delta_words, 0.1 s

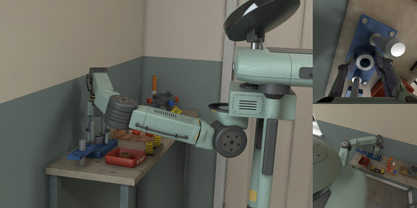R -209 548 1978, 0 100 0, 99 0 13, 54. Base. Camera 600, 1 20 98, 100 -4 0

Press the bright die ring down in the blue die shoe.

R up 7 tipaway 0 open 3 B500500500
